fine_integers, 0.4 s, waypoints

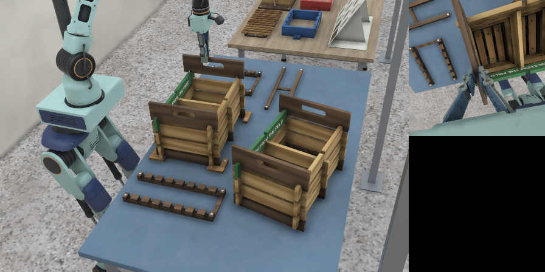R 407 300 1064, 1 0 -100, 2 -100 0, 11. Base. Camera 1044 -1219 1944, -32 72 -61, 93 35 -7
40693,29954,106421,-31367,-260,-233,1113,0,0,0

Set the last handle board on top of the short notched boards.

40710,29948,104771,-31442,-114,-180,32,-1,2,0
